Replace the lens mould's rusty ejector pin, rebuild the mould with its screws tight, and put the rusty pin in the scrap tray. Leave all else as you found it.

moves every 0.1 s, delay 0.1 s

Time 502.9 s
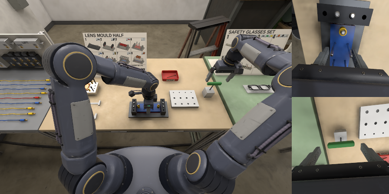C554 R603632372500600500400500500110e590554296 L502660342500600500500500600075e454549309 E500555

L499497499500500500506
L499482499
L499465499500500500506
L498456500
L493457501500500500505
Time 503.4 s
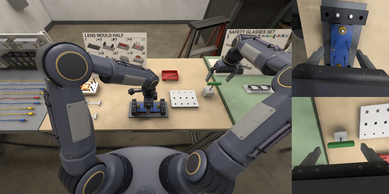C554 R603632372500600500400500500110e590554296 L502651342500600500500500600088e450545304 E500555

L477469507
L461483513
L450494517
L448498517500500500504
L447500517
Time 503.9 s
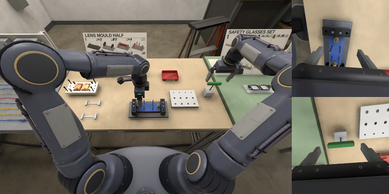C554 R603632372500600500400500500110e591554296 L486640348500600500500500600097e438543298 E500555

L448500517
L447500518
L448500518
L447500517
L448500517500499500505
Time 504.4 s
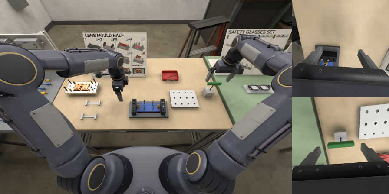C554 R603632372500600500400500500110e591554296 L462640357500600500500500600097e429543296 E500555

L447500517
L448500518501500500500
L448500517
L448500517
L449500517
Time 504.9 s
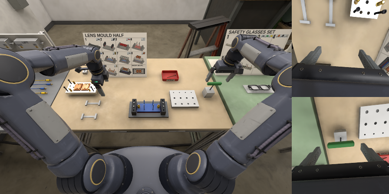C554 R603632372500600500400500500110e591554296 L435640366500600500500500600102e421547297 E500555

L449500518500500500504
L449500518
L450500517
L448500517
L450502517
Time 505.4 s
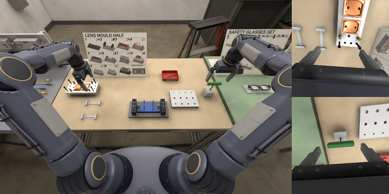C554 R603632372500600500400500500110e591554296 L409640376501600500500500600106e414554303 E500555

L457510514
L468521510
L484530505
L494533502
L500522499
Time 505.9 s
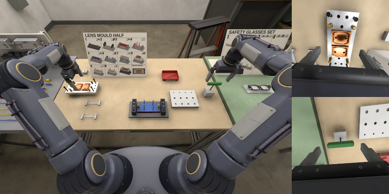C554 R603632372500600500400500500110e591554296 L390648382501600500500500600106e408564310 E500555

hold
hold
L501499499
hold
hold
L501499499
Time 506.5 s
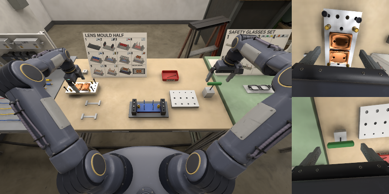C554 R603632372500600500400500500110e591554296 L390654382500600500500500600106e407566311 E500555

L502500499
hold
hold
hold
L499511498
L499522498
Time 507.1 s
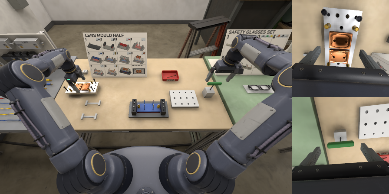C554 R603632372500600500400500500110e591554296 L390654383500600500500500600106e407566312 E500555

L499524498
L499515499
L500508498
hold
hold
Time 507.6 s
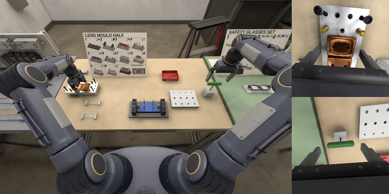C554 R603632372500600500400500500110e591554296 L390664382500600500500500600106e406570314 E500555

L500499499500499500464
hold
hold
hold
hold
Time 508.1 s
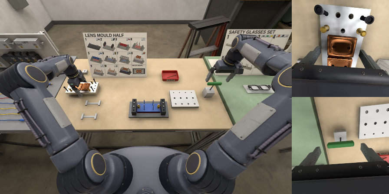C554 R603632372500600500400500500110e591554296 L390664382500600500499500600090e406570314 E500555

hold
hold
hold
L500494500
L500488500
